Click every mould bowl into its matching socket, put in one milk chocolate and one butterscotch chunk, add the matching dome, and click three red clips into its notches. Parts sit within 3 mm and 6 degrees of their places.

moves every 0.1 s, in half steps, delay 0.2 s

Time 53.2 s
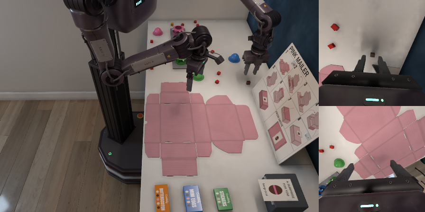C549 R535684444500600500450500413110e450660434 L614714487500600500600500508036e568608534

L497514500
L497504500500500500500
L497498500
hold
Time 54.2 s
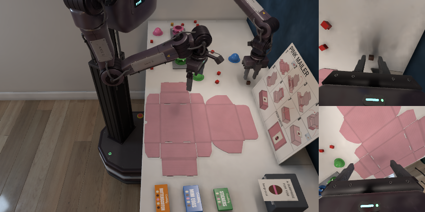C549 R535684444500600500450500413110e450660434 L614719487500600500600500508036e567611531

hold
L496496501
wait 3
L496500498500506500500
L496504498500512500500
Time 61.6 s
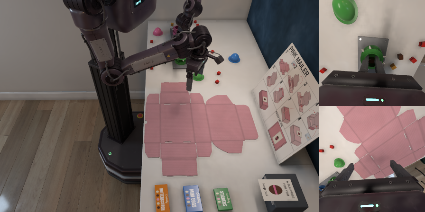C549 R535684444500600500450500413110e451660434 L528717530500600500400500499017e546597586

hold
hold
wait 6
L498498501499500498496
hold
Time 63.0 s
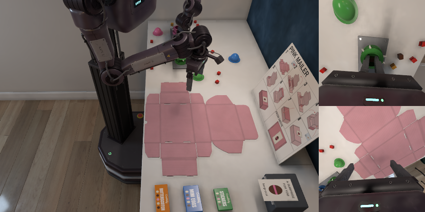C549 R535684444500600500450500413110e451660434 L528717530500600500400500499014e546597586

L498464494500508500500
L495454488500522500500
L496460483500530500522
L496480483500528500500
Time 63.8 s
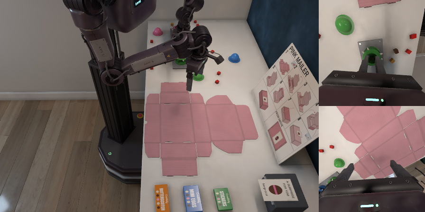C549 R536684444500600500450500413110e451660434 L528708526500600500402500522034e544594588

hold
L496498498
hold
hold
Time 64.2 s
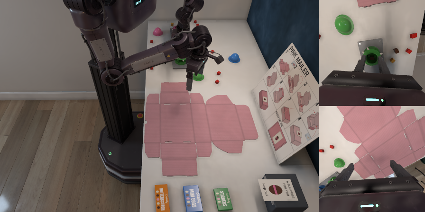C549 R535684444500600500450500413110e451660434 L527708527500600500402500522036e545595587

hold
B497501497
B486503488
B472507475
B459510464
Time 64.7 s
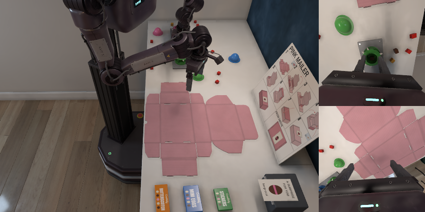C549 R534685444499600500449500414110e448660436 L527708526500600500403500523036e544595588

B450513456
B444515452
L500500500 B444515451
B450513455
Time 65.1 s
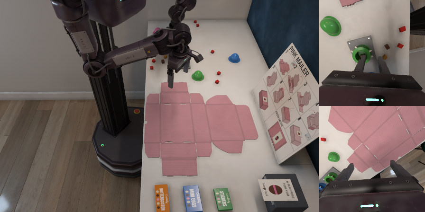C549 R511684450500600500438500421110e426660452 L515708533501600500407501536036e540594591

B459511463
B470508473
B484504485
hold
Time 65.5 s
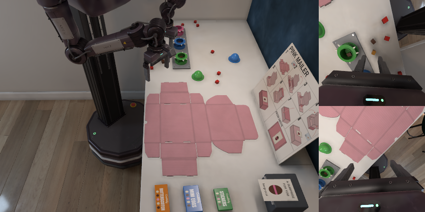C549 R492684458500600500430500429110e409660470 L506708540501600500411501546036e539595593

L501500494501500502500
hold
hold
hold
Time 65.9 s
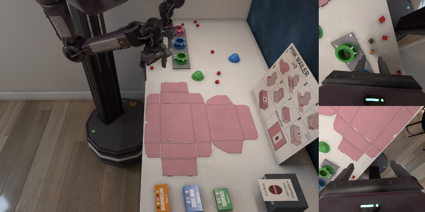C549 R492684457500600500429500430110e408660470 L506708539500600500412500547036e539595593

hold
hold
hold
hold
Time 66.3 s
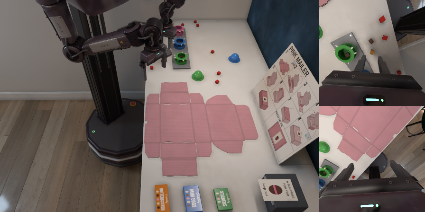C549 R491684458500600500429500429110e407660470 L506708540500600500412500547036e538595594

L499498498
L497498500500502500500
L493498498500506500500
L491500489500520500500
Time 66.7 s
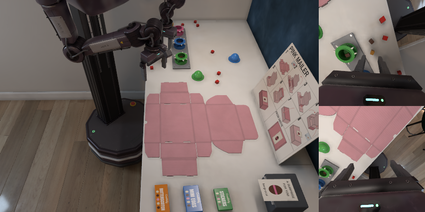C549 R492684458500600500429500430110e407660470 L506708539500600500412500548036e538595593

L488500479500538500500
L484508472500554500500
L482522466500566500500
L480534467500564500500
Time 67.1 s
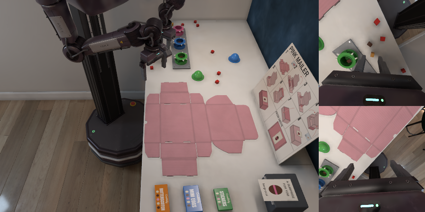C549 R492684458500600500429500430110e407660470 L504709535500600500428500569036e542598587

L483542473499552498500
L489538483499536498500
L494524492500518500500e507512471
L496512498
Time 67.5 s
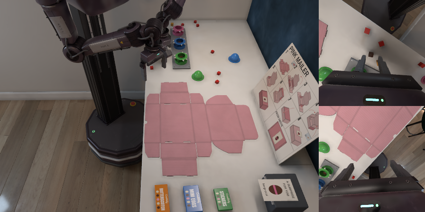C549 R492684458500600500429500430110e407660470 L501718529500600500462500592036e546605575

hold
hold
hold
hold
hold
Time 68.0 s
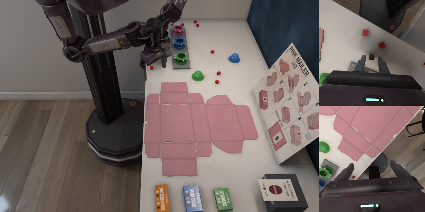C549 R492684458500600500429500430110e407660470 L501719529500600500462500593036e546605573

L497502500500506500500
L497506500500510500500
L497514500
L497518500
L497516500
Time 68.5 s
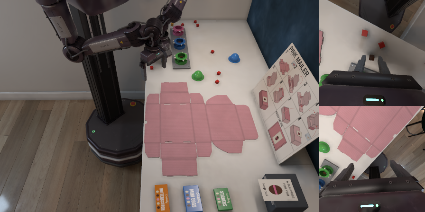C549 R492684458500600500429500430110e407660470 L501720529500600500466500594036e546606572

L498510501
hold
L497500500500500500479
hold
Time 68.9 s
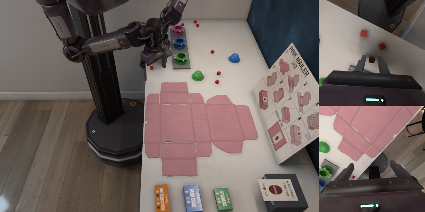C549 R492684458500600500429500430110e407660470 L501723529500600500466500594036e546607571

hold
hold
hold
hold
hold
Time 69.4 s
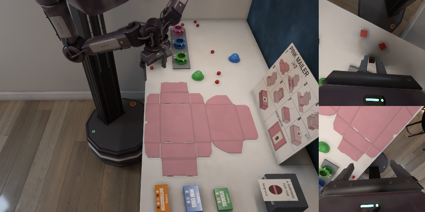C549 R492684458500600500429500430110e407660470 L500724529500600500466500594017e546608571

L498494501
L498486504
L502466512
L508448525499496498500
L514438545500482500500
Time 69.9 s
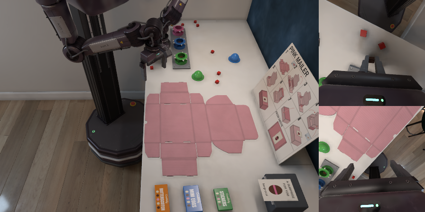C549 R492684458500600500429500430110e407660470 L501721530500600500466500594017e546605574

L520438564500466500500
L524454579500444500500
L527470589500424500500
Re504500502 L530486592502410499500e414438590
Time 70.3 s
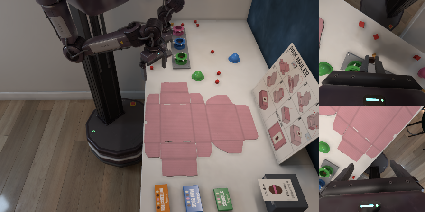C549 R492684458500600500429500430110e407660471 L506708543500600500443500582017e535592598

L532496591502406499500
L533498590500412500500
L533498590500422500500
L530500592500446500500e436462530
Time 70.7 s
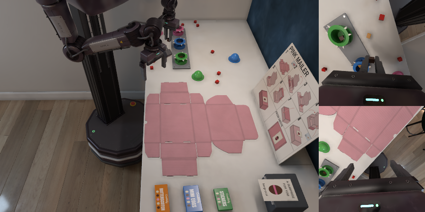C549 R492684458500600500429500430110e407660471 L512706561500600500407500536017e517579614

L529500591500468500500e445468522
L529498591502486499500e453476516
L530498589
L531500584
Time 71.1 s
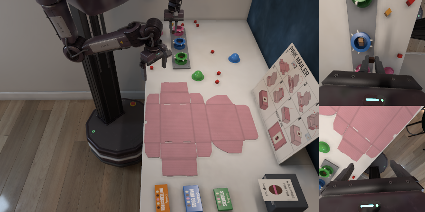C549 R492684458500600500429500430110e407660471 L520706581500600500400500500017e505572620

L527500576500500500500
L520504559
L512510539
L502514522
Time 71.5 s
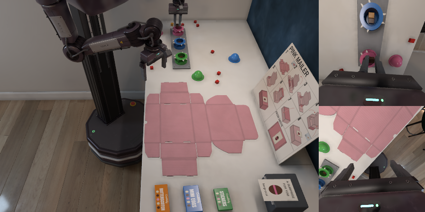C549 R492684458500600500429500430110e407660471 L526706598500600500400500499017e502568620

L499512508
L498506501
hold
hold
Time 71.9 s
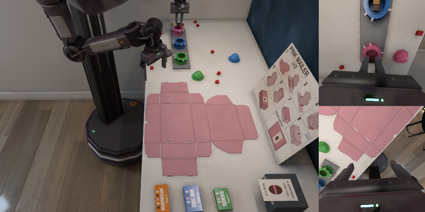C549 R492684458500600500429500430110e407660471 L528709603500600500400500499017e504570620

hold
hold
L497500500e512498495
L497504500e518498493
L497510500e524504491
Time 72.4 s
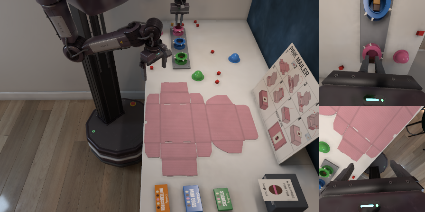C549 R492684458500600500429500430110e407660471 L528709603500600500400500499017e505569619

L498516501e522510492
L498520501e528514490
L497522500e529514488
L497522500e531516487
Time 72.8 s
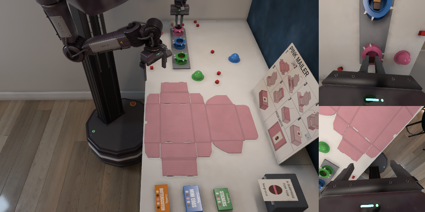C549 R492684458500600500429500430110e407660471 L528713603500600500400500499017e510571617

L497520500e527514488
L497520500e527514488
Le516506492
L497500500
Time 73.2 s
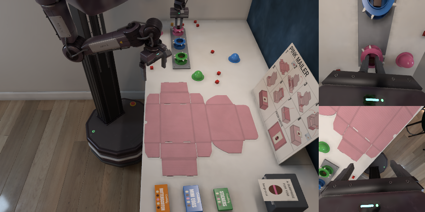C549 R492684458500600500429500430110e407660471 L528717603500600500400500499017e516574615

hold
hold
hold
L497498500500500500503
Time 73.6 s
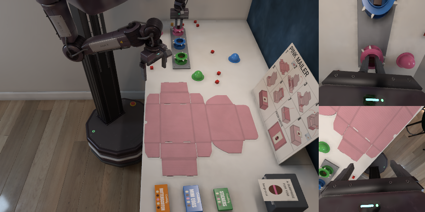C549 R492684458500600500429500430110e407660471 L528718603500600500400500499017e517574614

hold
hold
hold
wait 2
L498498501499500498496
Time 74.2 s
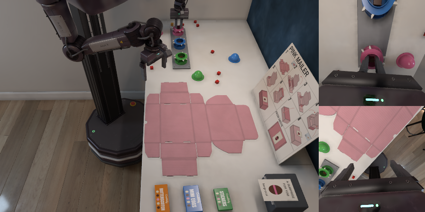C549 R492684458500600500429500430110e407660471 L528718603500600500400500499018e517574614

hold
L498498501500500500500
L497498500500500500497
hold
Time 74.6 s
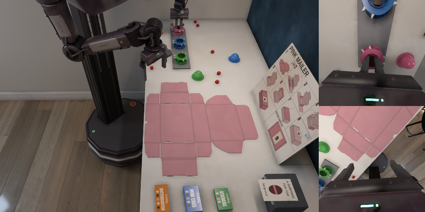C549 R492684458500600500429500430110e407660471 L528718603500600500400500499011e516574614

hold
L497492500
L497478500
L495468509500502500500
L491466523500506500503
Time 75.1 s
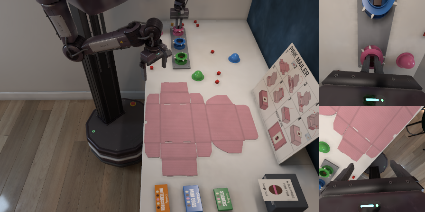C549 R492684458500600500429500430110e407660471 L528716603500600500400500499011e515572615

L480474548500510500524
L469488578500518500500e499476493
L463498593500522500500e526490481
L465502586500520500500e539504478
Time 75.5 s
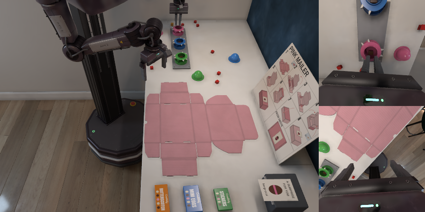C549 R492684458500600500429500430110e407660471 L524710613500600500400500508015e512566615

L474514566502514499500e541522481
L487532534500508497500e541544484
L492538512500504500500e535548486
L495530504e527540488
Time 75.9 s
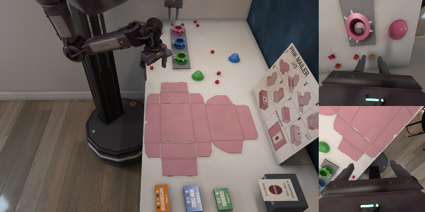C549 R492684458500600500429500430110e407660471 L519713627500600500402500519035e520571611

L497518500
hold
hold
hold
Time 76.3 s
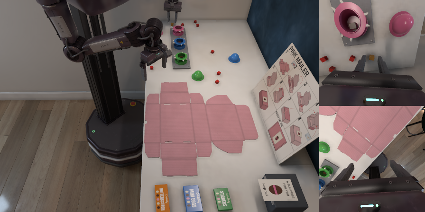C549 R492684458500600500429500430110e407660471 L519719628499600500402499520035e524576609

hold
hold
L498504501506500498500
L498508501510502497500
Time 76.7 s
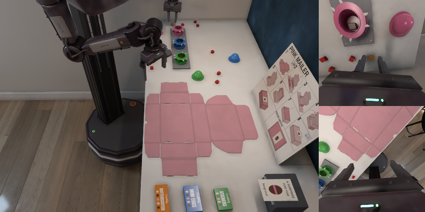C549 R492684458500600500429500430110e407660471 L519719628500600500402500520035e524576609

L497512500515504496500e512516493
L496516501517504496500
L496514501
L498508501
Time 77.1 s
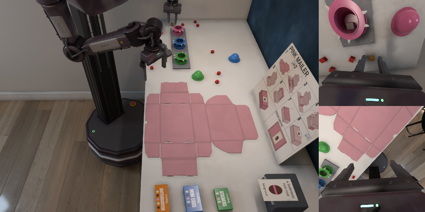C549 R492684458500600500429500430110e407660471 L518722628502599510402500522035e526579608

L497504503
L496502501500500500480
hold
hold
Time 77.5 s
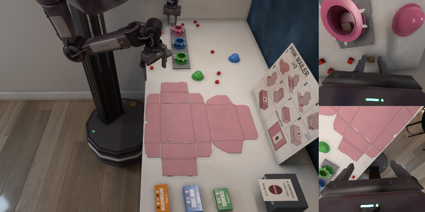C549 R492684458500600500429500430110e407660471 L518724628503599511402500522035e526580608

hold
hold
hold
L499496498
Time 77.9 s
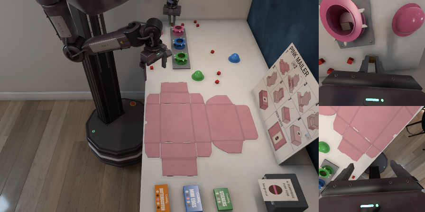C549 R492684458500600500429500430110e407660471 L518723628502599511402500522017e526580608

L499488498502498499500
L499476498502492499500
L499452493500474500500
L501430489500454500500
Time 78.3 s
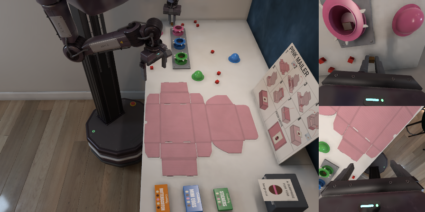C549 R492684458500600500429500430110e407660471 L519721628503599512402500519017e525577608

L500432484500436500500
L502448480498422501500
L503470479500418500500e472474510
L505490478500416500500e477494514
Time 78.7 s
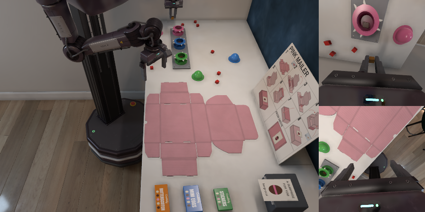C549 R492684458500600500429500430110e407660471 L519708625497599512404500474017e519563609

L505498478500414500500
L503498479500414500500
L505498478500416500500
L504500476500416500500e486510512
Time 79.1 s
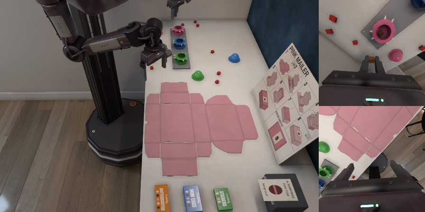C549 R492684458500600500429500430110e407660471 L521706620490599507439500421017e515562612

L505500478500416500500e485512513
L505498478500414500500e482506513
L506498476500416500500e482508513
L506498476500416500500
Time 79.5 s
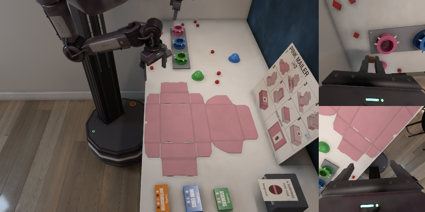C549 R492684458500600500429500430110e407660471 L522706615488599500499500400017e511564614

L506498476500416500500
L505498478500416500500
L508498478500414500500e473510515
L508500478500414500500e472514516
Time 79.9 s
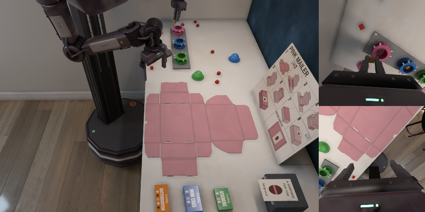C549 R492684458500600500429500430110e407660471 L524706609490599492559500419017e507565617

L508498478500416500500e470512514
L509498480500418500500e472512513
L507500481500428500500e472514513
L506502485500442500500
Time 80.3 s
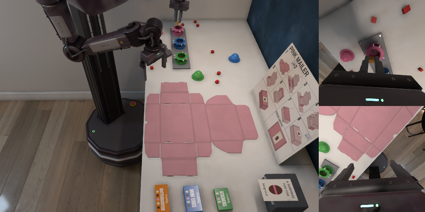C549 R492684458500600500429500430110e407660471 L527706605497599488596500471017e500567620

L501508492500464500500
L500512497500486500500
L499508498500496500500
hold
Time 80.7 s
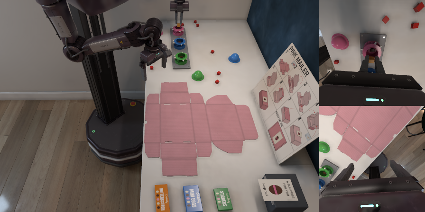C549 R492684458500600500429500430110e407660471 L528708603500599487600500500017e498570622

hold
hold
hold
hold
L495490507
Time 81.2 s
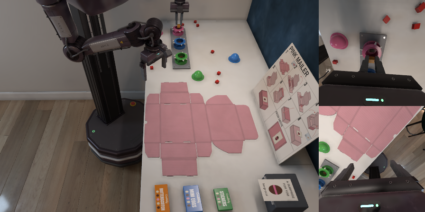C549 R492684458500600500429500430110e407660471 L528709602500599487600500501017e498570622

L493484516
L486488540
L479496565
L471508587
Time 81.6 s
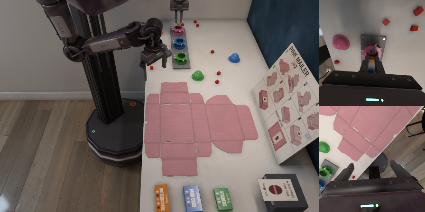C549 R492684458500600500429500430110e407660471 L526707609500599487600500501017e496568622

L469520597e494516505
L472532588
L496500501
hold
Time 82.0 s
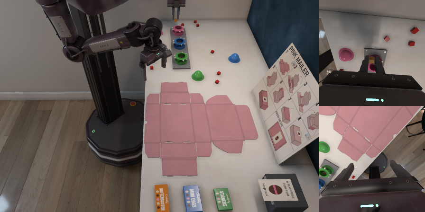C549 R492684458500600500429500430110e407660471 L523708618500599488600500501017e495568622

hold
L497498500
hold
L497496500
L497484500
L496476493499508498500
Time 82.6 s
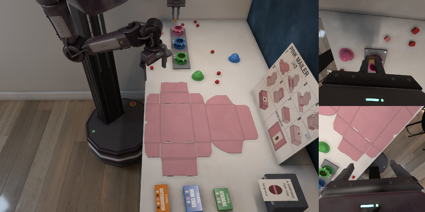C549 R492684458500600500429500430110e407660471 L523707618500599488600500501017e495568622

L489480475500524500500
L483486452503542500519
L479494429504564499500
L477498413503578497500e537496488
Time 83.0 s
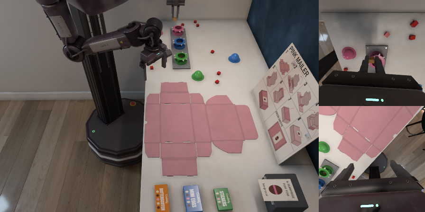C549 R492684458500600500429500430110e407660471 L521704612498599489599500483017e496563621

L476498406503584497500e539504488
L474498407503586497500e544508487
L471498407503588497500e544518487
L473498405502588496500e544528487
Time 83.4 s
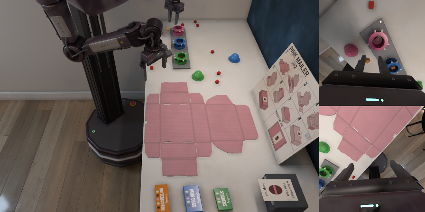C549 R492684458500600500429500430110e407660471 L516704590494600495563500423036e505563618

L476498406501586494500
L476500406501586494500
L476500406501586494500
L476498406499586496500
